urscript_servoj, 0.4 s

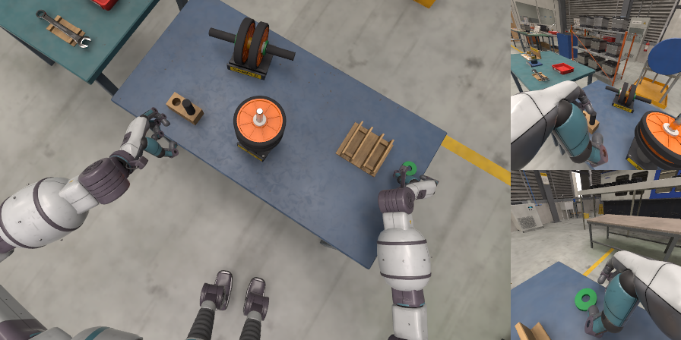R joints 28 43 -16 96 -3 -76 123, 711 -553 32, 56 0 -83, -1 -100 0, 34, tips 23 21 139, 23 96 140, 8 54 92. L joints 39 70 -27 136 34 -65 104, 614 264 300, 33 -51 -80, -84 -54 0, 29, tips 24 -24 133, 24 -92 135, 8 -54 93. Torso joints 504. Camera 408 -39 1154, 18 5 -98, 21 -98 -1
servoj([0.4974, 0.7519, -0.2807, 1.6687, -0.0444, -1.3264, 2.1442]) # right
rq_move(183) # right
set_thumb([0.023, 0.021, 0.139]) # right
set_index([0.023, 0.096, 0.140]) # right
set_middle([0.008, 0.054, 0.092]) # right
servoj([0.6890, 1.2175, -0.4773, 2.3676, 0.5946, -1.1318, 1.8096]) # left
rq_move(192) # left
set_thumb([0.024, -0.024, 0.133]) # left
set_index([0.024, -0.092, 0.135]) # left
set_middle([0.008, -0.054, 0.093]) # left
set_torso([0.504])

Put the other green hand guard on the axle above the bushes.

servoj([0.5599, 0.7128, -0.3176, 1.5651, -0.0682, -1.2749, 2.1430]) # right
set_thumb([0.023, 0.021, 0.138]) # right
set_middle([0.008, 0.055, 0.092]) # right
servoj([0.6881, 1.2184, -0.4769, 2.3682, 0.5944, -1.1307, 1.8103]) # left
rq_move(191) # left
set_thumb([0.024, -0.023, 0.134]) # left
